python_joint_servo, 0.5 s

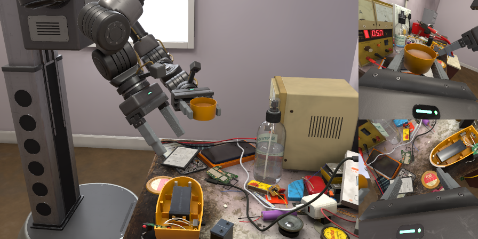R joints 105 9 127 133 72 -46 -37, 438 -474 96, 58 -17 -80, -27 -96 1, 91. L joints 37 -11 -70 71 -2 -7 -149, 503 -315 102, 39 -92 -6, -92 -39 0, 64. Torso joints 673. Camera 538 -1134 412, -11 92 -38, 99 12 0
right.servo_j([1.827, 0.149, 2.222, 2.321, 1.255, -0.804, -0.648])
right.gripper.move(0.091)
left.servo_j([0.640, -0.187, -1.216, 1.233, -0.035, -0.120, -2.606])
left.gripper.move(0.064)
torso.move(0.673)

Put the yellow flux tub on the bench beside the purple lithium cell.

right.servo_j([2.063, 0.077, 2.260, 2.394, 1.234, -0.544, -0.951])
left.servo_j([0.641, -0.186, -1.215, 1.234, -0.036, -0.120, -2.605])
left.gripper.move(0.054)
